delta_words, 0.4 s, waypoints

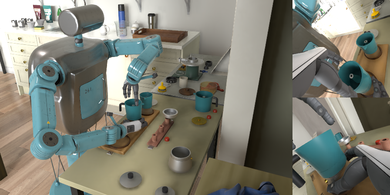R -75 698 1164, -1 30 95, 100 0 1, 71, tips 15 2 125, 24 85 125, 6 90 125. L -83 574 1167, -1 100 0, 49 0 -87, 91, tips 15 8 124, 24 -98 126, 7 -98 126. Base. Camera 740, -1 44 90, 100 2 0

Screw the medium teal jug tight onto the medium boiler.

R right 0 tipaway 0 close 15t501542494i497477497m499480497 L right 1 near 2 ccw 42 open 5t500501500i499496500m500496500 B500500500
